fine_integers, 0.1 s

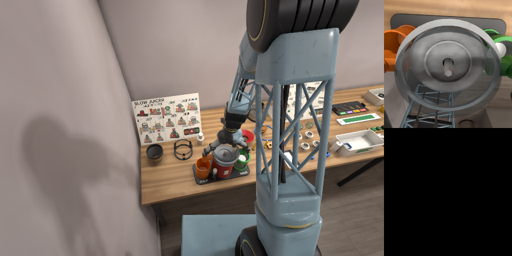R 522 24 210, 0 0 -100, 20 -98 0, 152, tips 0 -111 163, 30 109 166, 0 110 166, -30 109 166. Base. Camera 17 203 984, 65 -1 -76, -1 -100 0
52223,2404,21017,31258,3127,-13,15230,0,-11144,16350,3034,10872,16600,0,10994,16554,-3034,10883,16600,0,0,0

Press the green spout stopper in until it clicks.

52128,2412,19908,31248,3107,12,15230,0,-11061,16412,3034,10879,16592,0,10807,16611,-3034,10807,16581,16,0,0
